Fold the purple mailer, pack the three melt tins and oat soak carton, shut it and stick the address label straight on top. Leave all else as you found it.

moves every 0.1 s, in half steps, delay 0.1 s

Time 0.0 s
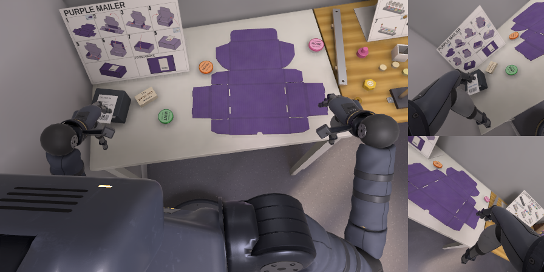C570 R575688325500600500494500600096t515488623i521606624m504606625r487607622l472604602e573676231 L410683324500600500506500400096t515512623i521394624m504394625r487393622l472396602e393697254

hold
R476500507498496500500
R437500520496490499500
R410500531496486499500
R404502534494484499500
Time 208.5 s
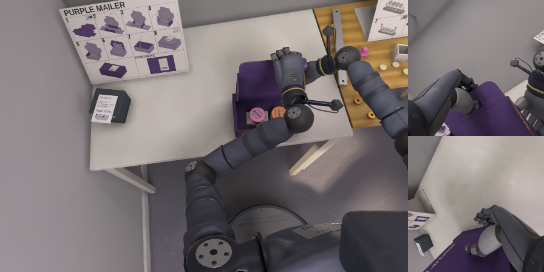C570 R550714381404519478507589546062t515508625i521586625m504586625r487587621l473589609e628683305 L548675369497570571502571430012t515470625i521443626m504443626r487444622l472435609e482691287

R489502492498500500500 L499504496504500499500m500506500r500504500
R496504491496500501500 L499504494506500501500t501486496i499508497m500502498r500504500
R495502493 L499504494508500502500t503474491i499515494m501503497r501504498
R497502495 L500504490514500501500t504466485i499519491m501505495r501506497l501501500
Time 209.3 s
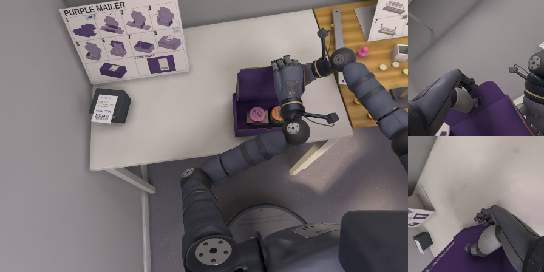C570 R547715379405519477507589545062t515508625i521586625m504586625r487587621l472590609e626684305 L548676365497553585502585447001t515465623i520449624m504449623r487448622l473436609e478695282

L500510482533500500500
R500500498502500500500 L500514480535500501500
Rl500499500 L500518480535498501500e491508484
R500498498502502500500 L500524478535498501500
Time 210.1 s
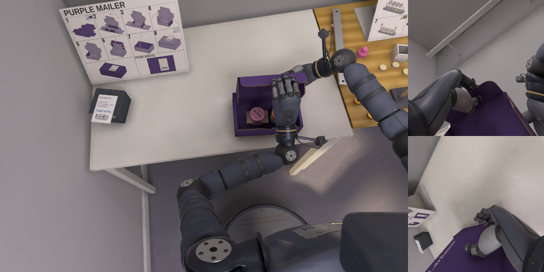C570 R547714378405519477506588547062t515508625i521586625m504586625r487587621l473587608e627684304 L548682357497511599500599489000t516462623i526450625m505449624r487448622l472436609e475699275

R500502500 L502550490510500500500
R502502500500502500500 L500534498t503471486r501505498
Rl499500500
Rl499500501
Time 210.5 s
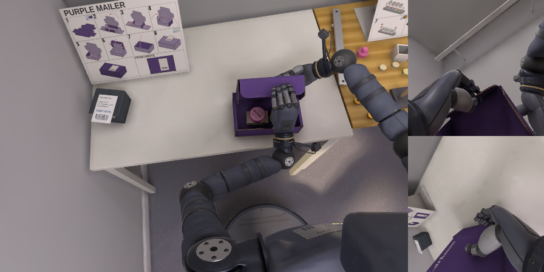C570 R547714378405520477507587548062t515508625i521586625m504586625r487587621l473586608e627684304 L549688355497502600500600498000t514463624i521450625m502449624r488450621l473436609e477700274

L497512505
Lt504478491i499511495m502508497r500503498
R500500500502502498500l499498501 L498518500t501492497i500504498m501502499r500501499
R500498498506502499500l499499500 L497522495496500499500t500501500i500499500m500499500r500499500l500499500
R501498496509500498500l499500500 L498522491t500502500i500498500m499498500r500498500l500498500
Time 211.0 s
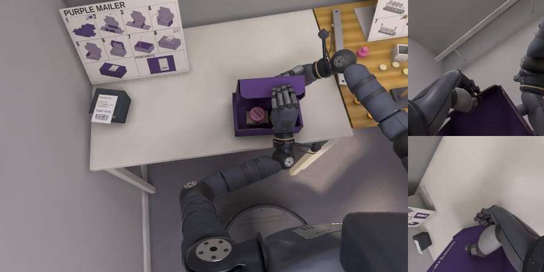C570 R547714378405521478507586550062t515508625i521586625m504586625r487587621l473586610e628685303 L549689354497502600500600498000t515463624i522448625m502448625r488449621l473436609e477701273

R501498496509500498500l499501500 L498520491496500499500t500501500i499501499m500501499r501501500l500499500
R501496496509498496500l499500500 L496522487492500498500t500502500i499501499m500501499r501500499l500498500
R501496496509494496500l499501500 L497524485488500500500t500505500i499498499m500497499r500496500l500495500
R499496494509492496500 L497526483488498500500t500513500i500489499m499487500r500487499l500488500
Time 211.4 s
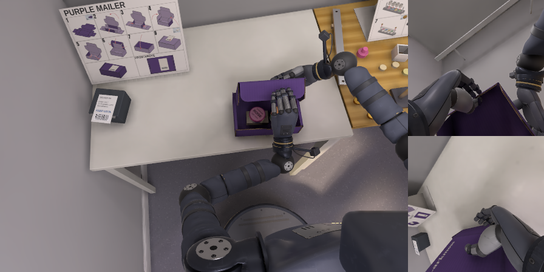C570 R547714377406524477508583556062t515508625i521586625m504586625r487587621l472587609e630685303 L549692351498504600500600496008t514466624i521444626m501443626r488446622l472434609e476702270

R499498494509490496500l500501500 L497528485488498500500t500506501i500493499m501494499r500493499l500496500
R497500493511488494500l500501500 L497528483484500499500t500510500i499487498m503489498r500484499l500491500
R497500493513484495500 L498530479480500500500t501503500i499493498m503495498l500497500
R495500493513484495500 L498532477480498500500t501505500i499490498m503492498r501487499l500494500
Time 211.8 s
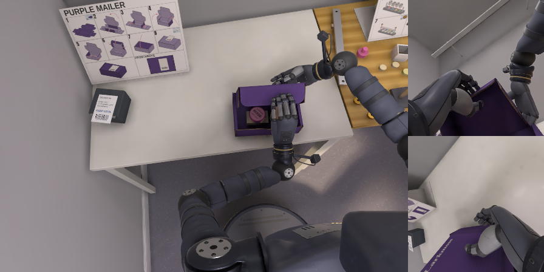C570 R547714376408529472506578562062t515508625i521586625m504586625r487587621l472588609e630685303 L549696347498511599500599489029t514474624i521431625m502430626r488434621l472426609e475703268

R495498493511484494500l501499500 L498530477480498500500t500504500i499494499m504496498r500495500e493506482
R495500493511484494500 L498530479478502500500m503499499r500500501l501500500
R497502493513484496500 L498530481476504499500t500503500r499502501l500501500
R496504491513484496500 L497530483476504499500i501502501m501505500
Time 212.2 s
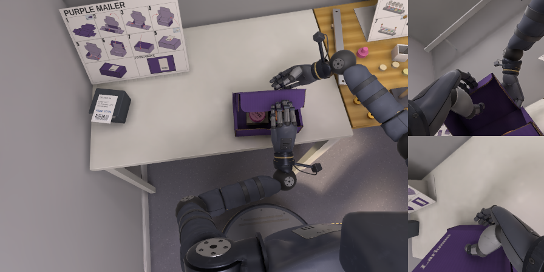C570 R547714374413535465501572569062t515508625i521586625m504586625r487587621l473588609e630684304 L549702342499525597500597475046t515480624i520419624m506418624r488422621l472421609e473705263

R496502491513484495500 L499530485476504499500i501504501m501507500
R497502493513488496500t498499500 L498528487475506501500i501504502m500508501r500502500
R497504493513492498500 L498526491475506501500m500509501
R498506491515494499500 L497524493475506501500i500502501m499508501r501500500
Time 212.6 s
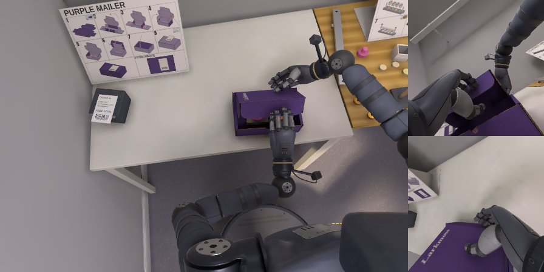C570 R546714371419542459495564577062t516509625i521586625m504586625r487587621l473589609e630684303 L549709337503542591499591458044t515481624i521423625m507422624r487425622l472422609e469705258

R498506491515496499500l499499500 L497522493477506502500m499506501r500499500
L496516497485504501500m498503500
Lm498498500
Li500502499m498497500
